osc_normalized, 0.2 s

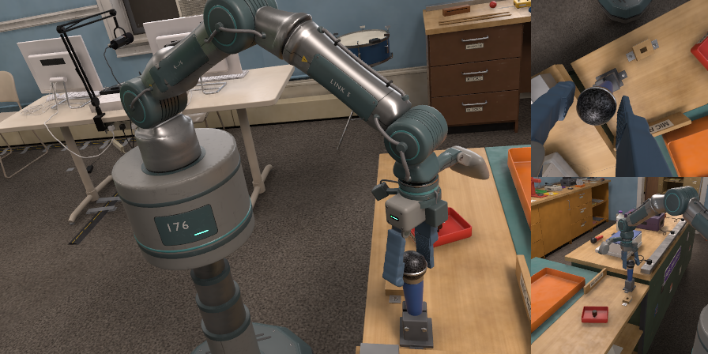R 560 452 159, 0 0 -100, -44 90 0, 66. Camera 1228 185 751, -88 3 -47, 14 97 -19

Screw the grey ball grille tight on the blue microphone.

[-0.055, -0.052, 0.002, 0.005, -0.004, 0.636, -0.47]
